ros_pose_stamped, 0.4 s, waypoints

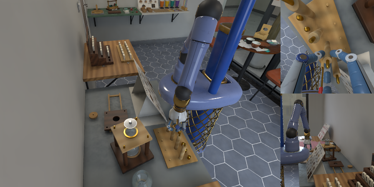R 216 290 116, 0 0 -100, 58 -81 0, 17, tips 0 -15 146, 14 8 146, -15 9 146. Base. Camera 522 784 815, -17 -75 -64, -98 20 2
pose: {position: {x: 0.2163, y: 0.2898, z: 0.1155}, orientation: {x: -0.952, y: -0.306, z: -0.002, w: 0.001}}
gripper: {position: 0.0166}
thumb: {thumb_x: 0.0000, thumb_y: -0.0150, thumb_z: 0.1464}
index: {index_x: 0.0143, index_y: 0.0081, index_z: 0.1464}
middle: {middle_x: -0.0151, middle_y: 0.0089, middle_z: 0.1463}
base: {forward: 0.0000, left: 0.0000, turn_left: 0.000}

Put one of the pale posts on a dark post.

pose: {position: {x: 0.2232, y: 0.2959, z: 0.1612}, orientation: {x: -0.952, y: -0.306, z: -0.002, w: 0.001}}
gripper: {position: 0.0010}
thumb: {thumb_x: 0.0000, thumb_y: -0.0011, thumb_z: 0.1384}
index: {index_x: -0.0037, index_y: -0.0029, index_z: 0.1345}
middle: {middle_x: 0.0031, middle_y: -0.0015, middle_z: 0.1348}
